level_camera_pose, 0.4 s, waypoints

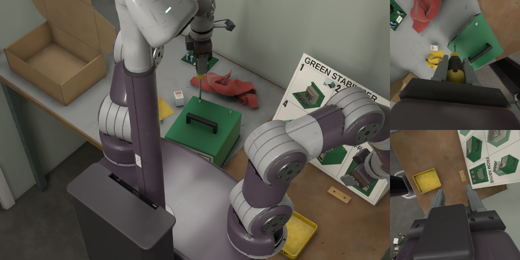R 410 1213 900, -16 87 47, 75 -21 63, 54. L 16 1215 1309, 0 100 1, 15 1 -99, 33. Base. Camera 2313, 0 76 65, 100 0 0
R603803475484587547575479563054 L504804577500600501515501401033 B500500500

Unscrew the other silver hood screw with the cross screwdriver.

L504804576500600501429501430000
